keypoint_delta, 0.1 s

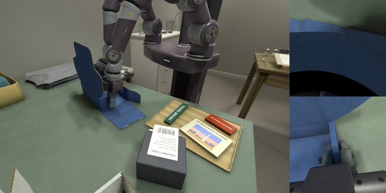R -294 353 684, -48 81 -33, -65 -8 76, 16. L -147 357 520, -13 99 -11, -67 0 75, 6. Base. Camera 379, 1 52 86, 100 -2 0

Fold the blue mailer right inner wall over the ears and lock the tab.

R500507504495496502508499487 L499502500505500496496500505 B500500500
